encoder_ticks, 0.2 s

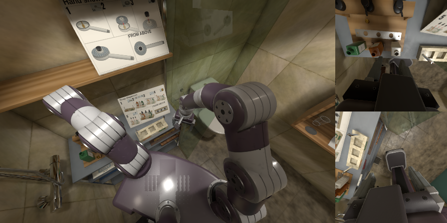R joints -40 24 11 108 0 37 40, 346 55 354, 0 0 -100, 0 -100 0, 94. L joints 76 20 50 76 1 35 -33, 161 574 259, 1 -1 -100, 69 -72 1, 48. Torso joints 914. Base. Camera 10 28 960, 54 20 -82, 35 -94 0
1589,2323,2168,3281,2049,2468,2505,94,2910,2279,2615,2908,2063,2442,1673,48,914,0,0,2048

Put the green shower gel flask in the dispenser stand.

1589,2323,2168,3281,2048,2468,2506,94,3000,2347,2594,2851,2052,2443,1757,48,914,0,0,2048
